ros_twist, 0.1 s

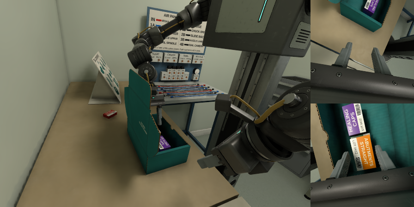R 448 -27 70, 1 41 -91, 100 -3 0, 57. L 440 268 156, -1 -57 -82, -97 -19 14, 45. Base. Camera 690 432 394, -43 -80 -41, -90 43 10

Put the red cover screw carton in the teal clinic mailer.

right_twist: {linear: {x: -0.009, y: -0.232, z: 0.079}, angular: {x: -0.15, y: 0.10, z: -0.78}}
right_gripper: {position: 0.057}
left_twist: {linear: {x: 0.000, y: 0.000, z: 0.000}, angular: {x: 0.00, y: 0.00, z: 0.00}}
left_gripper: {position: 0.045}
cmd_vel: {linear: {x: 0.000, y: 0.000}, angular: {z: 0.00}}
